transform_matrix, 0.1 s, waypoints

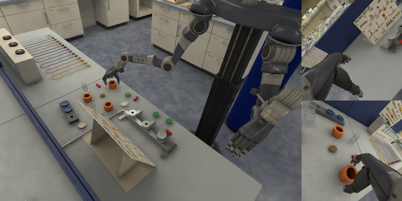R 414 -629 38, -1 0 -100, 77 -64 -1, 75, tips 15 2 125, 24 91 126, 6 91 125, -10 40 66, -22 39 60. L 443 298 293, 0 0 -100, -96 28 0, 96, tips 15 12 123, 21 -106 124, 4 -106 125, -13 -107 122, -28 -104 102. Base. Camera 1007 328 895, -54 -50 -68, -71 70 4
right matrix: 0.643 0.766 -0.007 0.414 0.766 -0.643 0.002 -0.629 -0.003 -0.006 -1.000 0.038; gripper: 0.075; thumb: 0.015 0.002 0.125; index: 0.024 0.091 0.126; middle: 0.006 0.091 0.125; ring: -0.010 0.040 0.066; little: -0.022 0.039 0.060
left matrix: -0.275 -0.961 -0.003 0.443 -0.961 0.275 0.000 0.298 0.001 0.003 -1.000 0.293; gripper: 0.096; thumb: 0.015 0.012 0.123; index: 0.021 -0.106 0.124; middle: 0.004 -0.106 0.125; ring: -0.013 -0.107 0.122; little: -0.028 -0.104 0.102
base: 0.000 0.000 0.000

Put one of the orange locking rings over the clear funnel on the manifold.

right matrix: 0.643 0.766 -0.007 0.414 0.766 -0.643 0.002 -0.630 -0.003 -0.006 -1.000 0.039; gripper: 0.053; thumb: 0.015 0.013 0.125; index: 0.024 0.081 0.126; middle: 0.006 0.079 0.125; ring: -0.010 0.040 0.065
left matrix: -0.275 -0.961 -0.003 0.443 -0.961 0.275 0.000 0.299 0.001 0.003 -1.000 0.293
base: -0.001 0.001 0.000
